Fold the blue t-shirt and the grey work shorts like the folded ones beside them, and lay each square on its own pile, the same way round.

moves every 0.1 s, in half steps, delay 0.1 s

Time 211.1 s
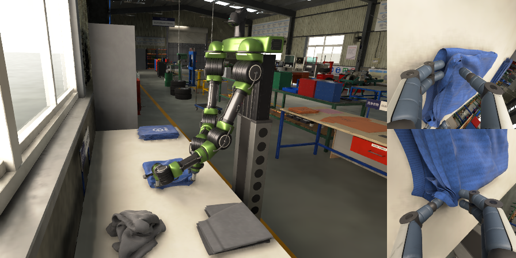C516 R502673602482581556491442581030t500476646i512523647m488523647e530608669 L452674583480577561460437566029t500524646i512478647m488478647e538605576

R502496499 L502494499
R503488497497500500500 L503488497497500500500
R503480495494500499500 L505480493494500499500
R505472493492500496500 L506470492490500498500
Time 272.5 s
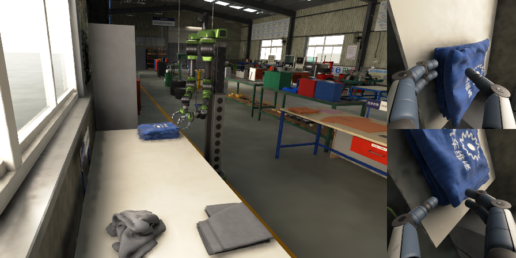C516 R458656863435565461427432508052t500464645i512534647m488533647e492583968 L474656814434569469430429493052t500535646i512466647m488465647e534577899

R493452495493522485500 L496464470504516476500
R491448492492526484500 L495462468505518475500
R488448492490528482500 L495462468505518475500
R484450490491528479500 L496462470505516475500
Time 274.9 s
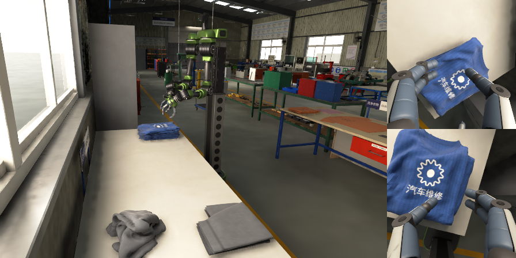C516 R432628848455588485435480574052t500465645i512534647m488533647e482579948 L445628795465593488407466513052t500535646i512466647m488466647e531582870

B500504500
B500511500
B501519500
R503500495 B501526500
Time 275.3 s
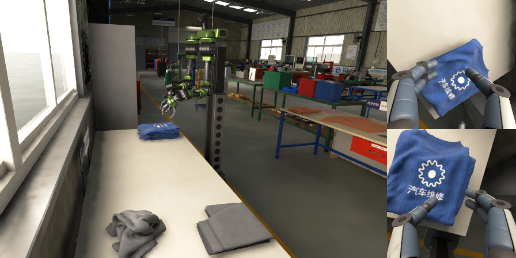C516 R433628845456588484435481574052t500465645i512534647m488533647e483579944 L446628792465593487407466513052t500535646i512466647m488466647e533582866

B501534500
B501540500
B501546499
B501550499
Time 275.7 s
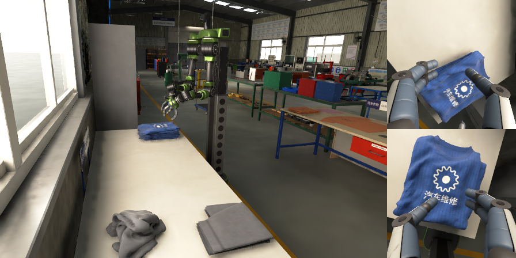C516 R437628831455588485435480574052t500465645i512534647m488533647e487579933 L450628777465593488407466513052t500535646i512466647m488466647e536582855

B501555500
B501558500
B501560500
L502498499 B502561499
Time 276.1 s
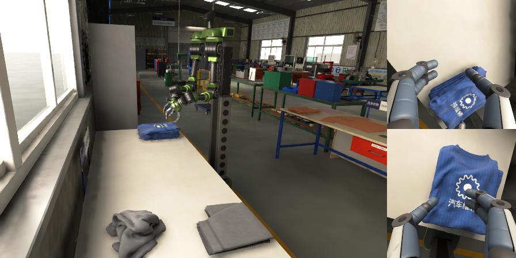C516 R446628805455588485436480574052t500465645i512534647m488533647e496579904 L459628751465593488407466513052t500535646i512466647m488466647e545582826

B502562499
B502561499
B501560500
B501557500
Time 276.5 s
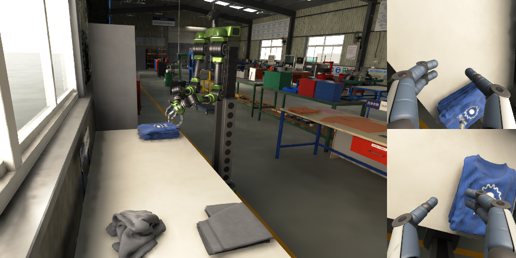C516 R453629779455588485436480574052t500465645i512534647m488533647e504579879 L466629725465593488407466513052t500535646i512466647m488466647e553582801

B501553500
B501549500
B501544500
B501537499
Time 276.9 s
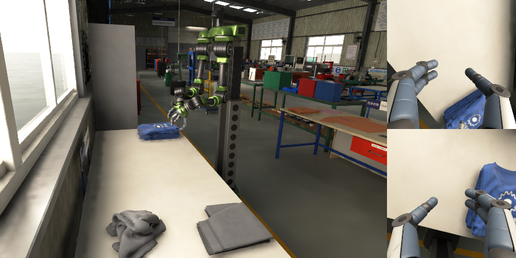C516 R460629759455588485436480574052t500465645i512534647m488533647e511579859 L473628705465593488407466513052t500535646i512466647m488466647e560582780

B501531499
B501524500
B500516500
B500508500
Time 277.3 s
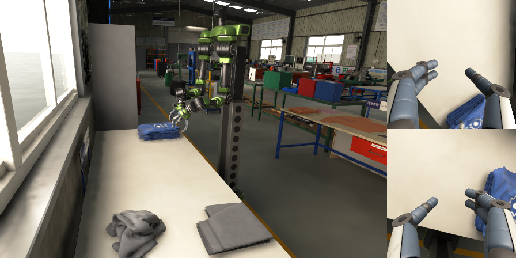C516 R463629748455588485436480574052t500465645i512534647m488533647e514579848 L476629694465593488407466513052t500535646i512466647m488466647e563582770

B500504500
B501503500
B501506500
B502511500
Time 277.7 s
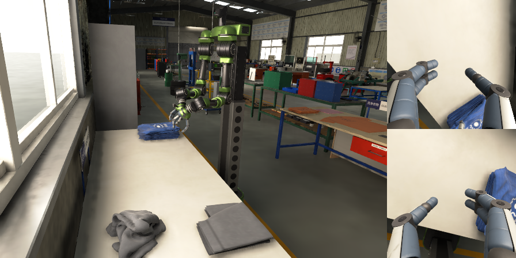C516 R463628748455588485436480574052t500465645i512534647m488533647e514579846 L476628694465593488407466513052t500535646i512466647m488466647e563582768

B503515500
B504519500
B505523500
B506526500
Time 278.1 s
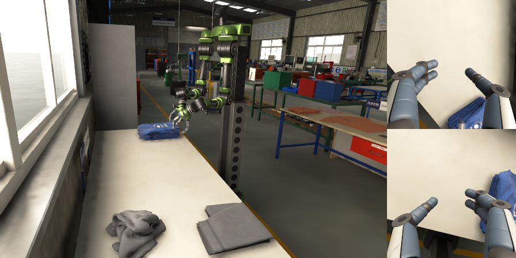C516 R464629740455588485436480574052t500465645i512534647m488533647e515579841 L477628687465593488407466513052t500535646i512466647m488466647e564582762

B506528500
B506531500
B507535500
B508539500
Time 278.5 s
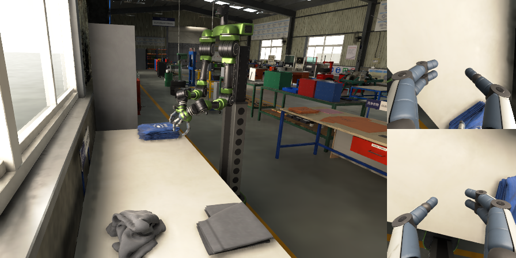C516 R466628727455588485436480574052t500465645i512534647m488533647e517579828 L479628674465593488407466513052t500535646i512466647m488466647e565582750

B509542501
B509544501
B510547500
B510549500
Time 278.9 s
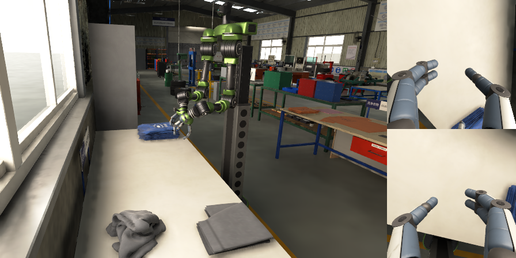C516 R469629705455588485436480574052t500465645i512534647m488533647e519579805 L482628652465593488407466513052t500535646i512466647m488466647e568582727

B511552500
B511554500
B512556500
B512558500
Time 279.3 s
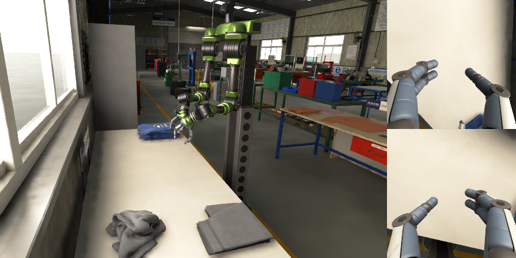C516 R471628685455588485436480574052t500465645i512534647m488533647e522579788 L484628632465593488407466513052t500535646i512466647m488466647e571582709

B512560500
B513562500
B513563500
B513564500
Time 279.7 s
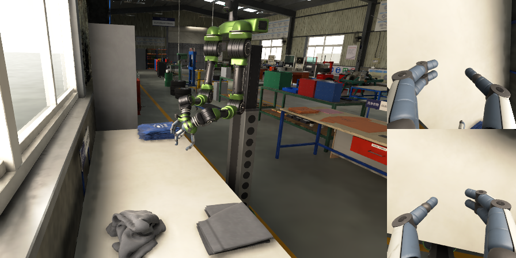C516 R475628658455588485436480574052t500465645i512534647m488533647e525579761 L488628605465593488407466513052t500535646i512466647m488466647e574582683

B513565501
R503498503 B514565501
B514566500
B514566500
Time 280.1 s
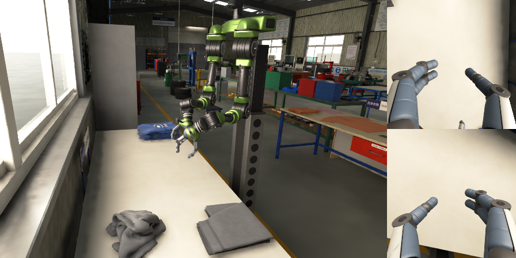C516 R479628626455588485436480574052t500465645i512534647m488533647e530579725 L492628572465593488407466513052t500535646i512466647m488466647e579582647

B514567500
B514566500
B513566500
B513565500
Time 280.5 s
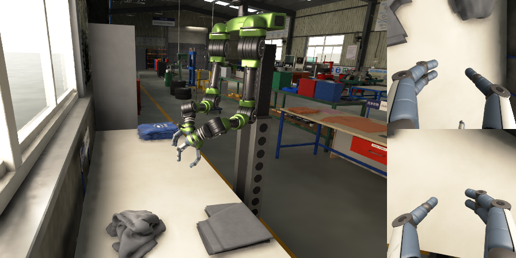C516 R482629600455588485436480574052t500465645i512534647m488533647e532579703 L495628546465593488407466513052t500535646i512466647m488466647e581582625

B514565500
B514564500
B513563500
B512561500
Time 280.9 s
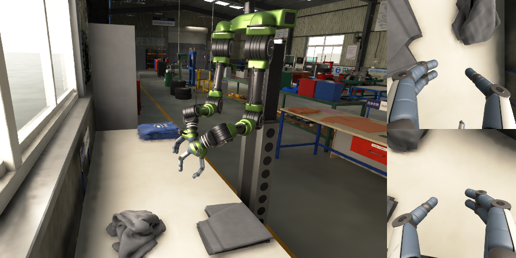C516 R486629568455588485436480574052t500465645i512534647m488533647e537579668 L499628514465593488407466513052t500535646i512466647m488466647e586582590

B512560501
B512558501
B512556500
B511554500
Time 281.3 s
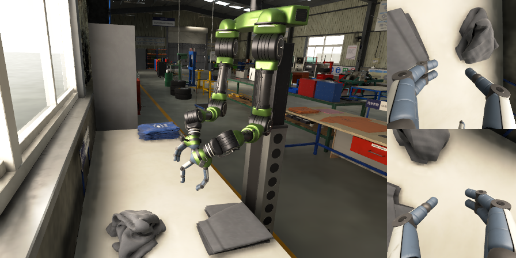C516 R490628542455588485436480574052t500465645i512534647m488533647e540579642 L503628489465593488407466513052t500535646i512466647m488466647e590582564

B511552500
B510549500
B510546500
B509544500
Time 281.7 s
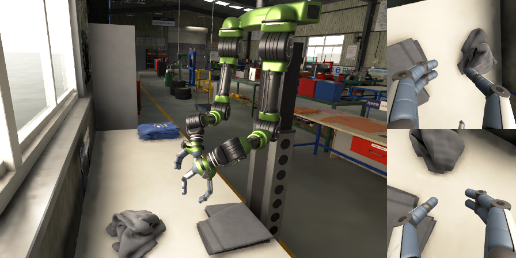C516 R493629520455588485436480574052t500465645i512534647m488533647e543579620 L506629467465593488407466513052t500535646i512466647m488466647e592582542

B508541500
B508538500
B507535500
B507532500
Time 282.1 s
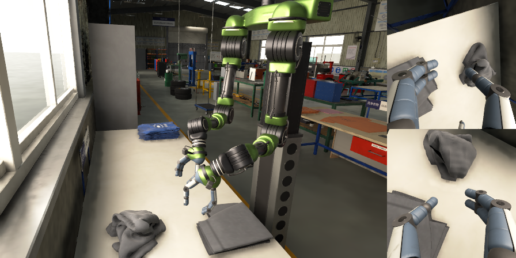C516 R495628503455588485436480574052t500465645i512534647m488533647e546579603 L508628450465593488407466513052t500535646i512466647m488466647e595582525

B506528500
B505525500
B504521500
B504518500
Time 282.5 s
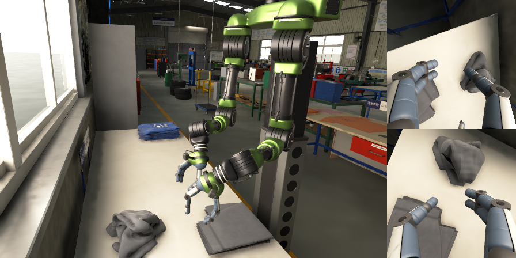C516 R497629492455588485436480574052t500465645i512534647m488533647e547579592 L510628438465593488407466513052t500535646i512466647m488466647e596582514

B503514500
B502511500
B501507500
hold
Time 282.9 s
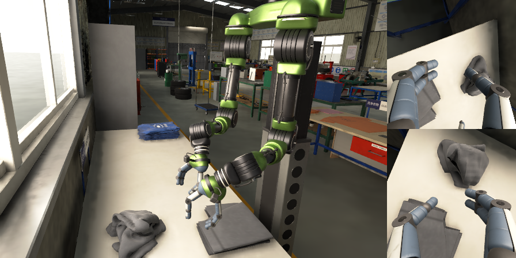C516 R497629487455588485436480574052t500465645i512534647m488533647e548579587 L510628433465593488407466513052t500535646i512466647m488466647e597582509

hold
hold
R497498518t500505500i500495500m500495500 L491498515t500495500i500505500m500505500
R493496532499502498500 L482500522502500499500
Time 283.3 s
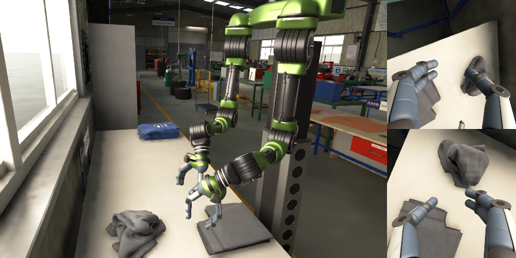C516 R497628488455588485436480574050t500466645i512533647m488533647e548579587 L510628434465593488407466513050t500534646i512467647m488467647e597582509

R487496547499504498500t500505500i500495500m500495500 L472500536502500496500t500495500i500505500m500505500
R484496560499504498500t500504499i500497499m500497499 L466500544503498495500t500492498i500506499m500506499
R480494571499504498500t500512497i500490498m500491498 L461498553503498495500t500499500i500501500m500501500
R478494577499504498500t500503500i500497500m500497500 L457500558505498493500m500501500
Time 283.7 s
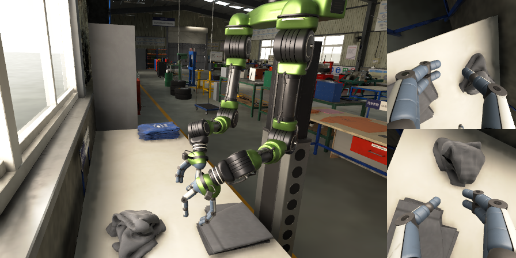C516 R495628496456589485437481575036t500473644i512526646m488526646e549581593 L505629440467594489406468512037t500527645i512473646m488473646e597582509

R478492583499506498500t500498501i500502501m500502501 L454502561505498493500
R479492587499506498500m500504501 L451504563505498493500t500501500
R477492592499506498500 L451504566505498493500
R477492594497506497500i500501500 L449504570505498493500
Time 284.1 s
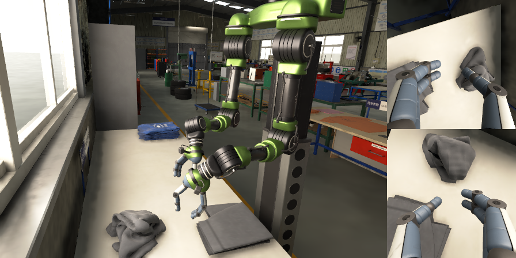C516 R491627509457589485439483577039t500472645i512528647m488527647e553582602 L497629449471595491405472510040t500529646i512472647m488472647e597583508

R476492597497508497500 L449506573505498493500
R476492600 L447506574505498493500
R476494600499506498500 L449508576506498492500
R477494602499506498500 L450510575506498492500
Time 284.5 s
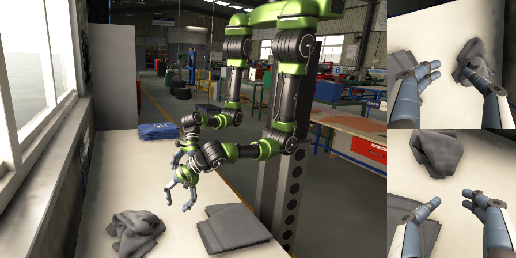C516 R487626522458589485441485579039t500471645i512528647m488528647e557583608 L490631459475597493403475508040t500529645i512472647m488472647e596583506

R479494600499508498500 L450512575506498492500
R480492599499508498500 L452514573505498493500
R481492596499508498500 L453516572505498493500
R484492594499506498500 L456518570505500493500
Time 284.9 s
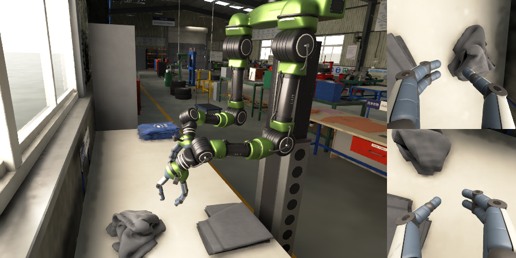C516 R483625540458590486444487582039t500471645i512528647m488528647e565582615 L481633472480598496402480506040t500529645i512472647m488472647e591582504

R486494590499506498500 L459520567505500493500
R487494585500506497500 L461520563505498493500
R490494579500506497500 L465520558505498493500
R490494573 L468518555
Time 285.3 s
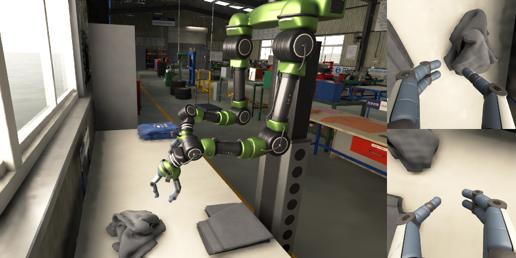C516 R481624554459590487446488584039t500471645i512528647m488528647e570582616 L474637482484599498401484505040t500529645i512472647m488472647e585582503

R492496566499504498500 L473518548505500496500
R495496556499504498500 L477514542503500497500
R498498538 L484510528
R499498521
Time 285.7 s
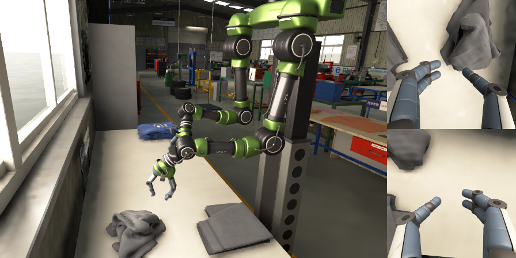C516 R479624562460591487448489585039t500471645i512528647m488528647e573581616 L471639489486599500401486504040t500529645i512472647m488472647e582582503

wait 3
L503498500
hold
hold
R502498499 L503498497
hold
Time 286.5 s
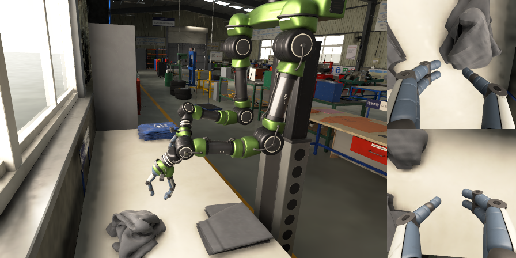C516 R479623564460591487448489585039t500471645i512528647m488528647e573581615 L470640490486599500401486504040t500529645i512472647m488472647e580581503

hold
R502500499
hold
hold
R503496503 L500498503497506497500t500501500i500499500m500499500
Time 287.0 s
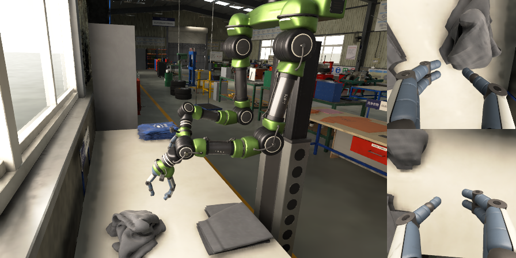C516 R479624564460591487448489585039t500471645i512528647m488528647e573581615 L470640490486599500401486504040t500529645i512472647m488472647e580581503

R502494506 L496498508496512495500
R502492512 L491496515494520492500
R501492514 L490496519494524489500
R501492517 L488494523493530488500
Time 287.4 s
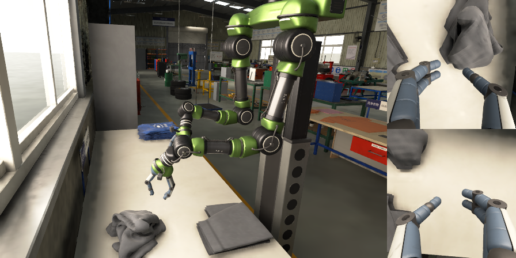C516 R479623565460591487448489585039t500471645i512528647m488528647e573581615 L469639491490599499401490513042t500530645i512471647m488472647e578581503

R501490517 L486492524491534489500
R501488520 L485492526490538488500
R502488522 L483492527489540486500
R502488522 L483492530489542486500
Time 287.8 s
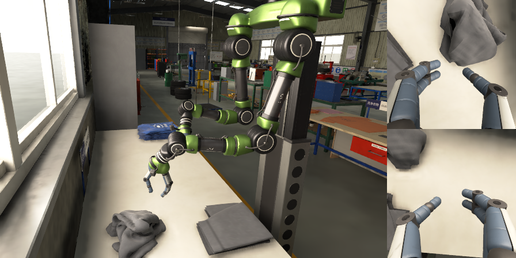C516 R479621568460591487448489585039t500471645i512528647m488528647e574581615 L467639495495600495405496530042t500530645i512471647m488471647e573580503

R501486523 L481492531487544485500
R502486524 L480492532487546485500
R502486524 L478490533489546483500
R502486524 L480490535489546483500
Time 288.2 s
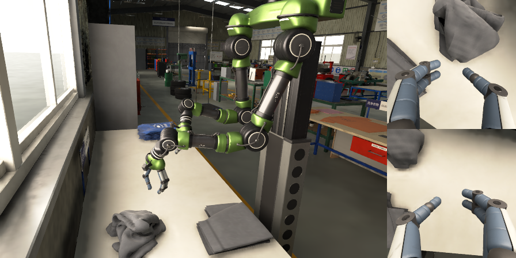C516 R479619572460591487448489585039t500471645i512528647m488528647e575581614 L463638500502599488417509554042t500530645i512471647m488471647e563577503

R502486524 L481490534488548482500
R502486524 L481492534486548483500
R502486524 L481492534486546483500
R502486524 L483492532487544485500
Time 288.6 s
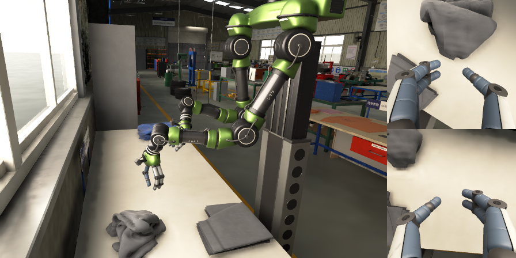C516 R479617575460591487448489585039t500471645i512528647m488528647e575581613 L460637504507598480432519571042t500530645i512471647m488471647e556574505

R501486523 L483492530490544485500
R502486522 L484492528490542485500
R501488520 L486492527490538485500
R501488517 L486494524490534488500
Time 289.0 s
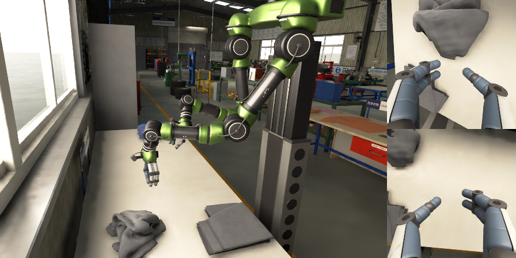C516 R479615579460591487448489585039t500471645i512528647m488528647e576581612 L457635510510595471455530584042t500530645i512471647m488471647e545569508

R503490516 L488494523491532489500
R501490514 L490494519492528491500
R503492510 L493494516494524492500
hold
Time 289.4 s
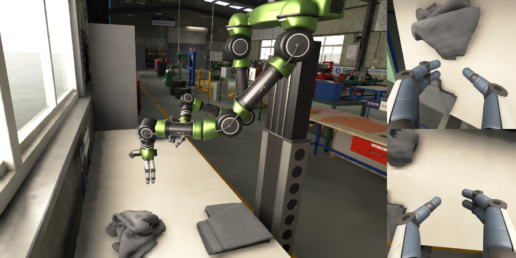C516 R479614581460591487448489585039t500471645i512528647m488528647e576581612 L455635513510593465471536589042t500530645i512471647m488471647e540565510

R503496503
L501498502
hold
hold
R503500500
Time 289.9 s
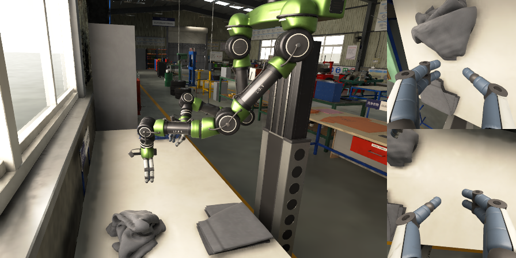C516 R479613582460591487448489585039t500471645i512528647m488528647e576581611 L454634514510593464475537589042t500530645i512471647m488471647e539564511

R503506500e497508500 L503506500e497506500
R503520500e497520500 L503520500e497518500
R502536499e497538500 L504536499e497534500
R502552499e498548501 L503552497e497544500
R502564499e500554500 L502564499e494550499
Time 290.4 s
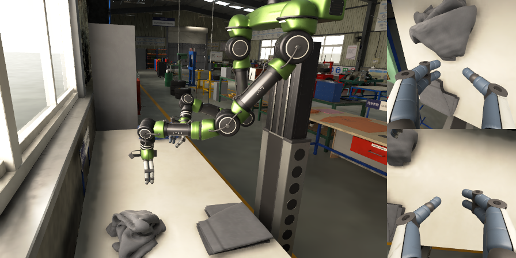C516 R479617582460591487448489585039t500471645i512528647m488528647e576585611 L455638514510593464474537589042t500530645i512471647m488471647e539568511

R502562499e500556500 L502562499e494552499
R503560500e500556500 L502558499e496554501
R503554500e497556500 L503554500e497554500
R503554500e497556500 L503554500e497554500
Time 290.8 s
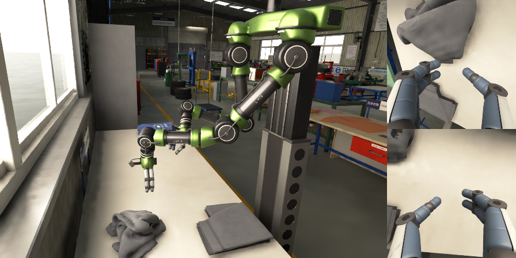C516 R478627582460591487448489585039t500471645i512528647m488528647e576594611 L454648513510593464474538589042t500530645i512471647m488471647e538577511

R503552500e497556500 L503552500e497554500
R502554499e497556500 L503554500e497554500
R502554499e497556500 L502552499e497554500
R502554499e497556500 L502554499e497554500
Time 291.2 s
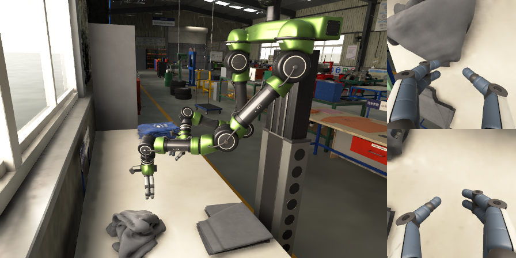C516 R478636582460591487448489585039t500471645i512528647m488528647e576603611 L455657514510593464474537589042t500530645i512471647m488471647e539586511

R504552499e497556500 L502552499e497554500
R504546499e497556500 L503546500e499556498
R503534500e494550499 L503532500e500548500
hold
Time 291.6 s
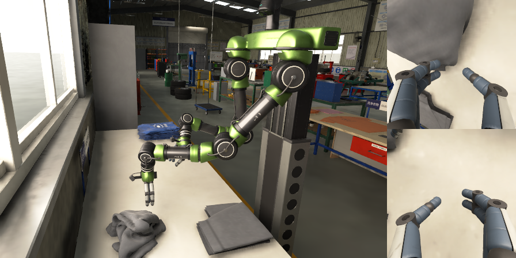C516 R479644582460591487448489585039t500471645i512528647m488528647e576612611 L454665513510593464474537589042t500530645i512471647m488471647e539595511

hold
hold
hold
L502506496
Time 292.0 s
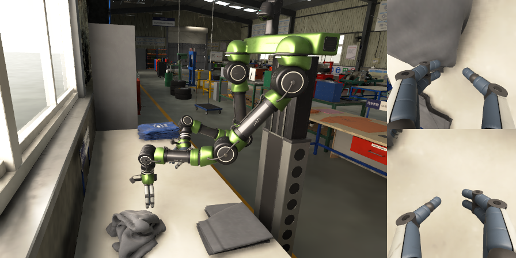C516 R478646582460591487448489585039t500471645i512528647m488528647e576613611 L454667514510593464474537589042t500530645i512471647m488471647e539596511

L501510494
L501516492
L500520490
L500522487500502500500
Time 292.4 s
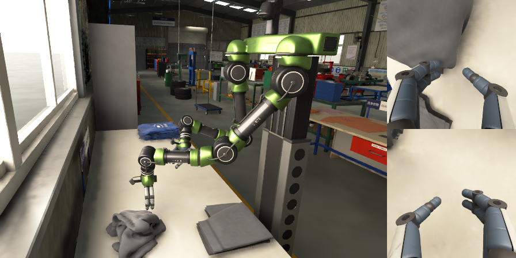C516 R478646582460591487448489585039t500471645i512528647m488528647e576613611 L454669513510593464474538589042t500530645i512471647m488471647e538596510

L500524487
L500526487
L498526488500500500500
L498526488
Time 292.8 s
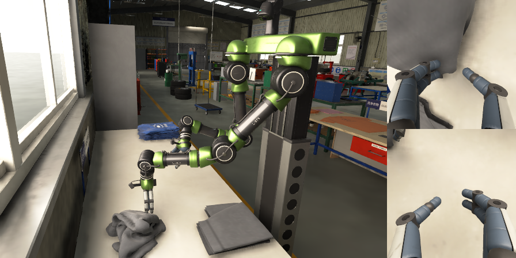C516 R478646582460591487448489585039t500471645i512528647m488528647e576613611 L454673511510593464475538589042t500530645i512471647m488471647e537595510

L498524488
L501520489
L501516492
L501510494
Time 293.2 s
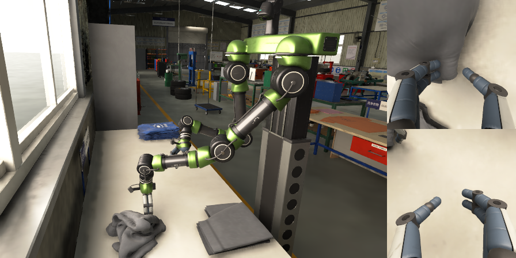C516 R478646582460591487448489585039t500471645i512528647m488528647e576613611 L453677509510593464475538589042t500530645i512471647m488471647e535593509

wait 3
L503502497
hold
hold
Lt500495499i500505499m500505499
